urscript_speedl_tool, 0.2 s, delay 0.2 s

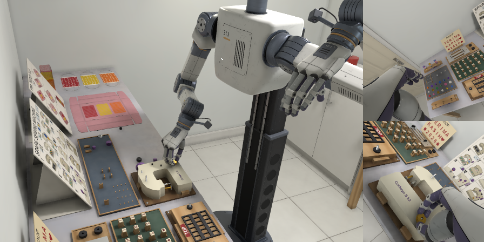R 6 794 1125, 1 100 0, -71 1 -71, 13, tips 13 35 123, 23 62 124, 6 63 124, -10 42 56, -22 42 51. L 292 324 707, 0 100 0, 85 0 53, 96, tips 15 12 123, 21 -106 124, 4 -106 125, -13 -107 122, -28 -104 102. Base. Camera 859, 2 48 88, 100 -4 0

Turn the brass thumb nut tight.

speedl(in_tool([-0.001, 0.002, 0.000, 0.01, 0.00, 0.28]), a=5) # right
rq_move(255) # right
set_thumb([0.008, 0.002, -0.001]) # right
set_index([0.000, 0.000, 0.000]) # right
set_middle([0.000, 0.000, 0.000]) # right
set_ring([0.000, 0.000, 0.000]) # right
set_little([-0.002, 0.000, -0.005]) # right
speedl(in_tool([0.000, 0.000, 0.000, 0.00, 0.00, 0.00]), a=5) # left
rq_move(0) # left
set_thumb([0.000, 0.000, 0.000]) # left
set_index([0.000, 0.000, 0.000]) # left
set_middle([0.000, 0.000, 0.000]) # left
set_ring([0.000, 0.000, 0.000]) # left
set_little([0.000, 0.000, 0.000]) # left
set_base([0.000, 0.000, 0.00])
